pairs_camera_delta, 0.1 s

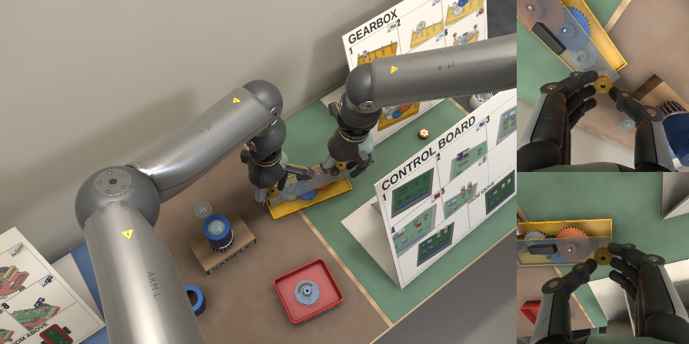R 191 -10 996, 4 46 89, 92 -37 15, 17, tips 0 -17 145, 23 15 147, 0 17 147, -23 15 146. L 22 37 980, 5 46 89, -37 83 -41, 17, tips 0 18 145, 23 -16 147, 0 -17 147, -23 -16 147. Base. Camera 961, -5 -46 -89

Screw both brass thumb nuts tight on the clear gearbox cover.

R: position x=-1 y=+1 z=+1 rotation rx=+0.0 ry=+0.2 rz=+0.4 grip=-3 thumb thumb_x=+0 thumb_y=+3 thumb_z=-2 index index_x=+0 index_y=-3 index_z=-1 middle middle_x=+0 middle_y=-4 middle_z=-2 ring ring_x=+0 ring_y=-2 ring_z=+0 | L: position x=+0 y=+1 z=+1 rotation rx=+0.0 ry=+0.3 rz=+0.4 grip=-4 thumb thumb_x=+0 thumb_y=-5 thumb_z=-2 index index_x=+0 index_y=+3 index_z=+0 middle middle_x=+0 middle_y=+4 middle_z=-2 ring ring_x=+0 ring_y=+3 ring_z=+0 | base forward=+0 left=+0 turn_left=+0.0
